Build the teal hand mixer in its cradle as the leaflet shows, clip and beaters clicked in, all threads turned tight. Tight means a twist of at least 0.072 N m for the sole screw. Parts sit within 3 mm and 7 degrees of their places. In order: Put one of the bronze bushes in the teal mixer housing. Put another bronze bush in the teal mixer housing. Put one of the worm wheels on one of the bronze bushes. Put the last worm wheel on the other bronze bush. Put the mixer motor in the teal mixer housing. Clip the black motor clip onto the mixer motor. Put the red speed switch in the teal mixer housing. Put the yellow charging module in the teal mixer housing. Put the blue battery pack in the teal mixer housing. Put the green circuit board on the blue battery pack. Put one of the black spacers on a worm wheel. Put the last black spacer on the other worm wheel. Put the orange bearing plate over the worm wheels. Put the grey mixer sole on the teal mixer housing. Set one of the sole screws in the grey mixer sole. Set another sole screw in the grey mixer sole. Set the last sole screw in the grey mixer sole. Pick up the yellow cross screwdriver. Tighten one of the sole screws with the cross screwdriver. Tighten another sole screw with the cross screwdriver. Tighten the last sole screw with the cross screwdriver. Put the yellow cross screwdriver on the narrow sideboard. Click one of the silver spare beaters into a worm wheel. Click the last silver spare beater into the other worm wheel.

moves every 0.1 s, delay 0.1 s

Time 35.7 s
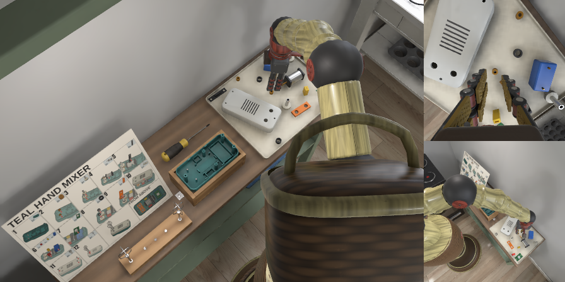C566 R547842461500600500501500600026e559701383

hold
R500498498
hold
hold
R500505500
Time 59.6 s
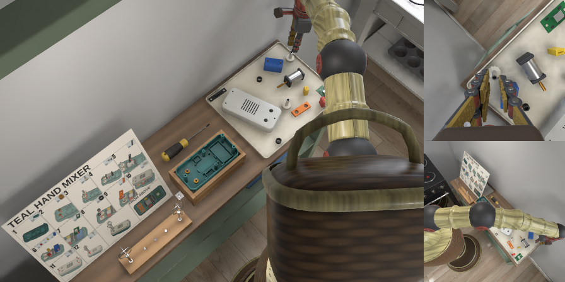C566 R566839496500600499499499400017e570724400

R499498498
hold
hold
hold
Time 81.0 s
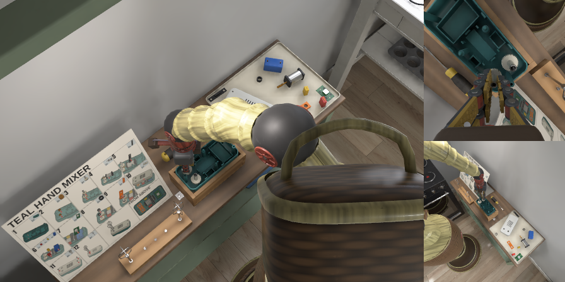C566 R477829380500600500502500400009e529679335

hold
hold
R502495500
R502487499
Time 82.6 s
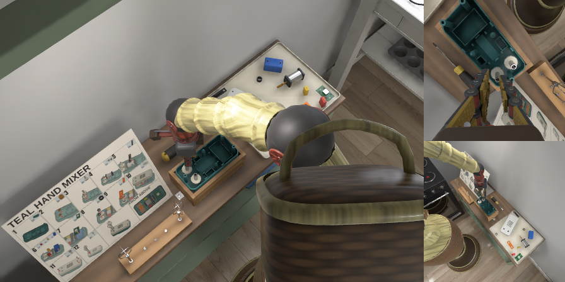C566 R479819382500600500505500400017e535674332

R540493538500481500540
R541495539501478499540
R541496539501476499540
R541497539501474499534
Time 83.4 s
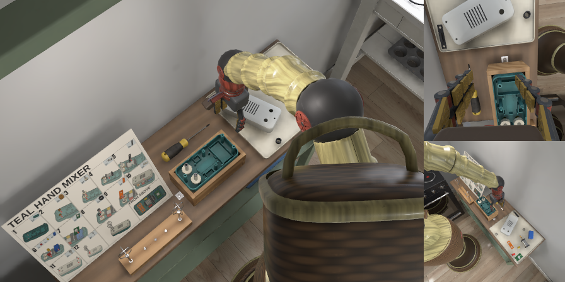C566 R511815415499600499565500424079e548675346

R541503539501469499500
R541504539501469499500
R541505539502469499500
R541506539502470499500
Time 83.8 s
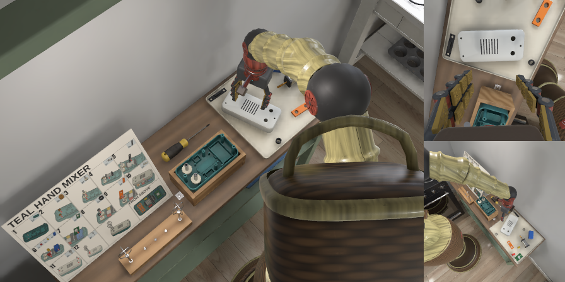C566 R527817432499600499591500459079e553680356

R541507538501471499500
R540509538501471499500
R540510538501472499500
R539512537501474499500
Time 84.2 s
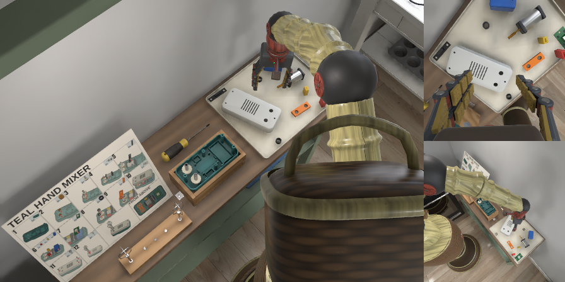C566 R543821449499600499600501501079e559686367

R539515537501476499500
R537520536501477499500
R535523534502479499500
R529530528502483499500
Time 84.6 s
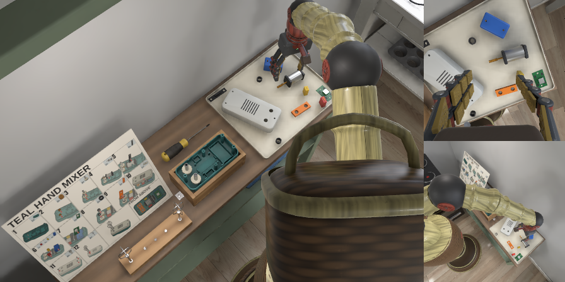C566 R558827465499600499593501536079e566697379

R522533521502486499500
R511529511501492499500
R503520504501497499500
R499509499
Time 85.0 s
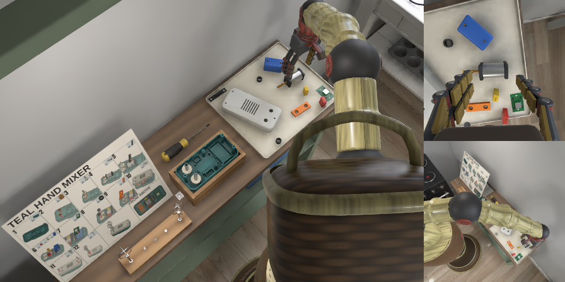C566 R568840475500600499584501554079e571709389

R498502498501500500500
hold
hold
hold
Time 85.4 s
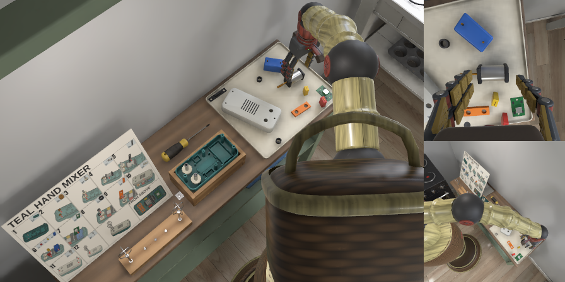C566 R568843475500600500584500554079e570710390

hold
R498498498
R497498498
hold
hold
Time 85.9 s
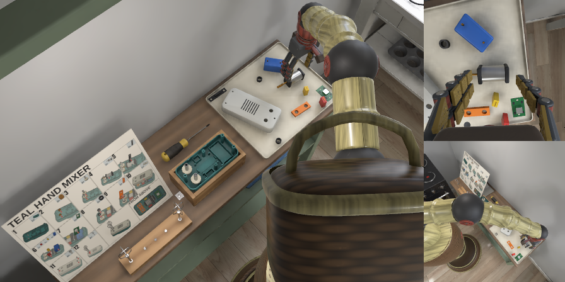C566 R568843475500600500584500554079e570710390

hold
R499506498
R499513497501499500500
R498517497
R498512498
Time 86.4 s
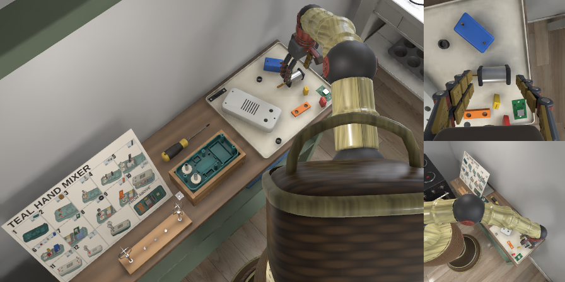C566 R567846474500600500584500555079e570712391

R498506498
hold
R500498498
hold
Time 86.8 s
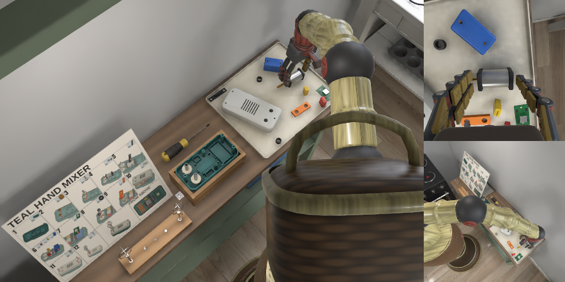C566 R567850474500600500584500555079e570714391

hold
hold
R500498499500500500482
R500498499
hold
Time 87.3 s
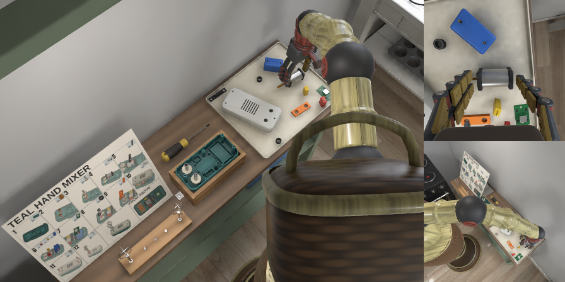C566 R567850474500600500584500555079e570714392

hold
hold
hold
hold
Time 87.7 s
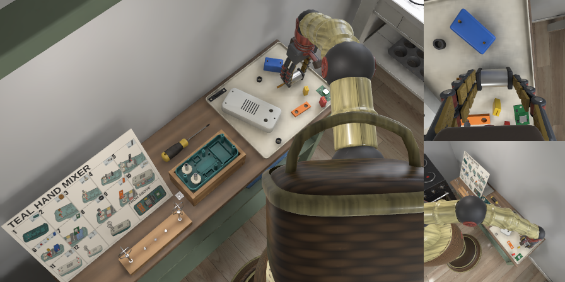C566 R567850474500600500584500555065e570714392

R500497499500500500492
R500489499
R499479498
R495464494
R490455488
R483452480500499500500
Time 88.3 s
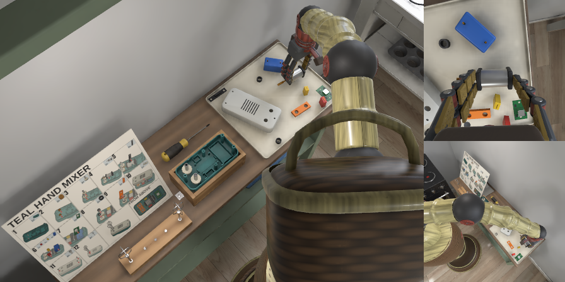C566 R567846474500600500584500555065e570709389

R477455473499498500500
R472462468
R469467466499499500500
R467473463499498500500
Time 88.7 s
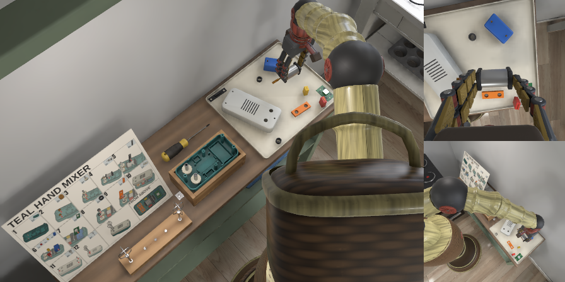C566 R558826464500600501583500556065e566695377

R466476461
R465480459499498500500
R464483459499498500500
R464485459499498501500
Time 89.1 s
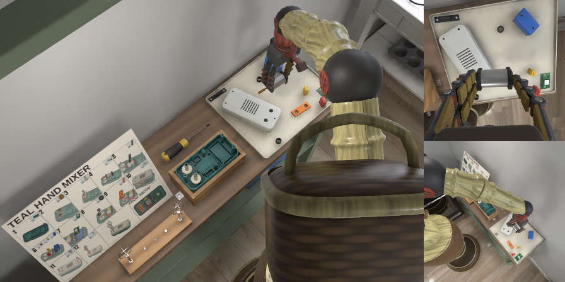C566 R545817448500600501581499558065e560684364

R464487459499498501500
R464490459499498501500
R464492458499498500500
R464493458499498500500
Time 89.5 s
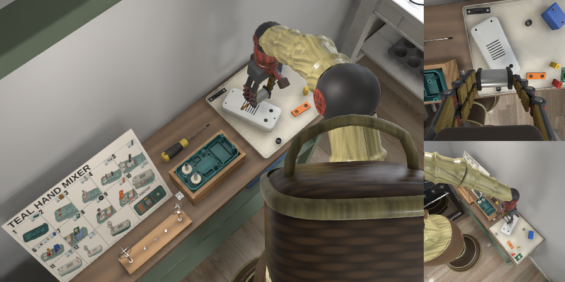C566 R530812431500600501579499561065e555677352

R464494458500498501500
R464497458500498501500
R464499458499498501500
R464501458499498501500
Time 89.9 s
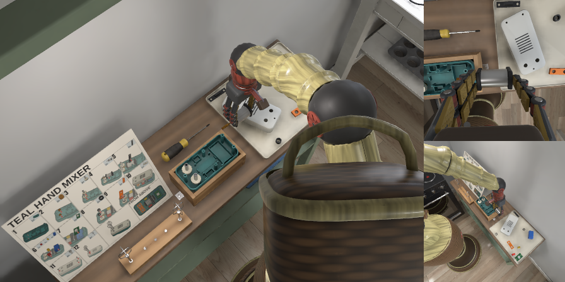C566 R515811414501600501578499563065e551672341

R464503459499498501500
R465508459499498501500
R466512460
R471518466499499501500
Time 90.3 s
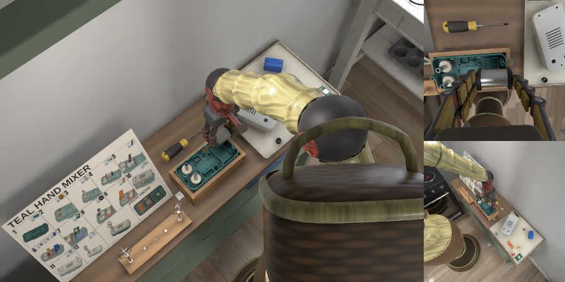C566 R501813397501600501576499565065e546671334

R478522474
R489523486
R497518495
R501510499
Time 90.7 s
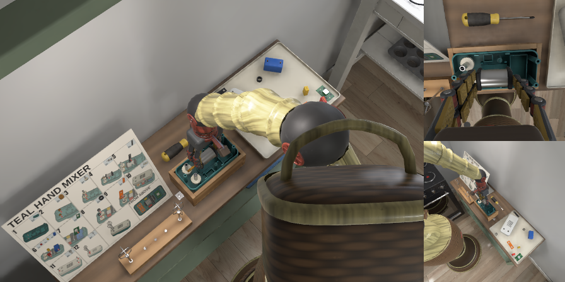C566 R491822386501600500575499566065e539674334

hold
hold
hold
hold
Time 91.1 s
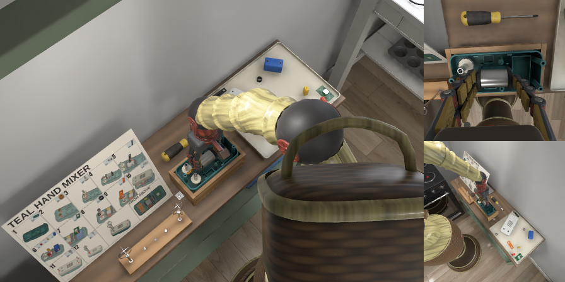C566 R491825386500600500575500566065e538675335

hold
R502498500
R503498500
hold
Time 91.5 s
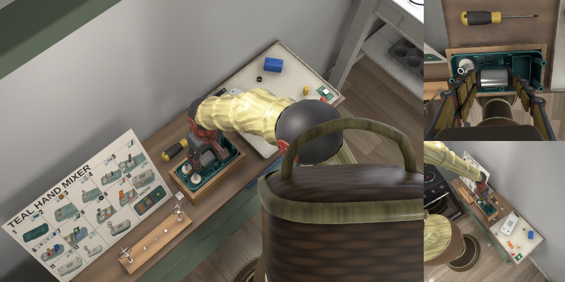C566 R491825386500600500575500566065e538676335

hold
hold
R502499500
R502501500500499500500
R502503500
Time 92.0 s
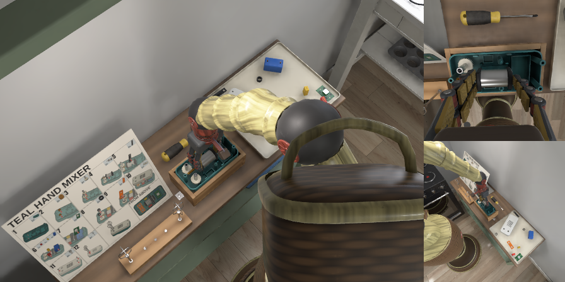C566 R492825386500600500575500566065e538676335

R501503500
R501503499
R501502499
R502503499
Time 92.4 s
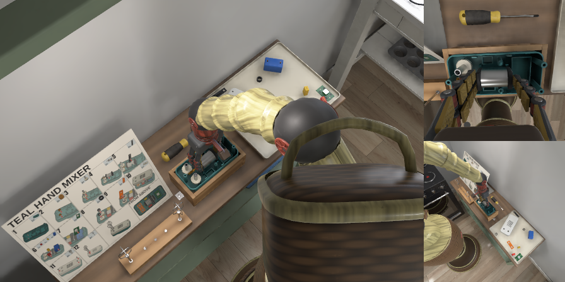C566 R492827386500600500575500566065e537677336

R502503499
R501503499
R501502499
R501502500
